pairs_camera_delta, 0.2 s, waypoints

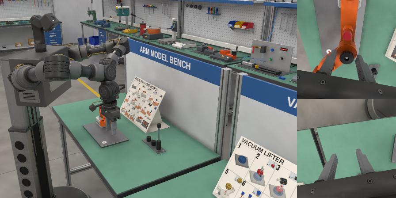R -181 152 1439, 1 93 36, -58 -28 76, 44. L -240 68 1857, 4 96 27, 94 -12 31, 45. Base. Camera 907, 0 -93 -36

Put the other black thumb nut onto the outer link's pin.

R: position x=+0 y=+0 z=+0 | L: position x=+0 y=+0 z=+0 rotation rx=+0.0 ry=+0.1 rz=+0.0 grip=+1 | base forward=+0 left=+0 turn_left=+0.0
